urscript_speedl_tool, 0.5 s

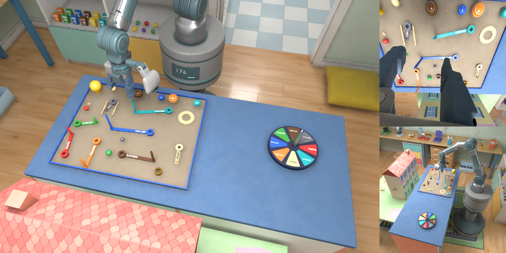R -241 808 700, 2 100 0, 90 -2 -44, 74. Base. Camera 1009, -1 83 56, 100 1 0

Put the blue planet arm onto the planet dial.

speedl(in_tool([-0.038, 0.075, 0.135, -0.06, -0.03, 1.10]), a=5)
rq_move(100)
set_base([0.000, 0.000, 0.000])
